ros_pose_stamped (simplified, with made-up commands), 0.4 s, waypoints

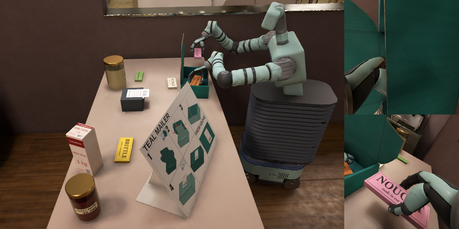R 632 -163 131, -6 34 -94, 97 23 2, 45, tips 13 10 104, 18 68 105, 4 68 105. L 610 100 39, 15 59 -79, -98 20 -4, 55, tips 13 -5 105, 17 -74 105, 4 -71 105. Base. Camera 456 1556 851, 17 -79 -59, -98 -20 -1
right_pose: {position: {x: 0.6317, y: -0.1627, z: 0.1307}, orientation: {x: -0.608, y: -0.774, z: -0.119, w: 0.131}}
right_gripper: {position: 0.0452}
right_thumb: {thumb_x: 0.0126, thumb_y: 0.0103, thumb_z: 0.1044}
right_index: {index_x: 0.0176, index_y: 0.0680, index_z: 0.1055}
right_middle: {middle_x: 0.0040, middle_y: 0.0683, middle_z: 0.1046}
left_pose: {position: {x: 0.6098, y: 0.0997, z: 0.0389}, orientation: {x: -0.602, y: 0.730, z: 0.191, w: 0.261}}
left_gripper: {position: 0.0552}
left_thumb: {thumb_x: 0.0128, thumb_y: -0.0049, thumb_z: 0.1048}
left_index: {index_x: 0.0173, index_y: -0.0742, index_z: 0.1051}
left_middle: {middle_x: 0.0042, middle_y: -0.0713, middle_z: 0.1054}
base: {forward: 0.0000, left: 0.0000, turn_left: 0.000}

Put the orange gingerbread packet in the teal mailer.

right_pose: {position: {x: 0.6315, y: -0.1622, z: 0.1309}, orientation: {x: -0.608, y: -0.774, z: -0.118, w: 0.131}}
right_gripper: {position: 0.0303}
right_thumb: {thumb_x: 0.0144, thumb_y: 0.0233, thumb_z: 0.1027}
right_index: {index_x: 0.0175, index_y: 0.0565, index_z: 0.1034}
right_middle: {middle_x: 0.0042, middle_y: 0.0672, middle_z: 0.1045}
left_pose: {position: {x: 0.6099, y: 0.1003, z: 0.0330}, orientation: {x: -0.602, y: 0.730, z: 0.191, w: 0.261}}
left_gripper: {position: 0.0403}
left_thumb: {thumb_x: 0.0125, thumb_y: -0.0180, thumb_z: 0.1047}
left_index: {index_x: 0.0160, index_y: -0.0635, index_z: 0.1046}
left_middle: {middle_x: 0.0055, middle_y: -0.0702, middle_z: 0.1054}
base: {forward: 0.0002, left: 0.0001, turn_left: 0.000}
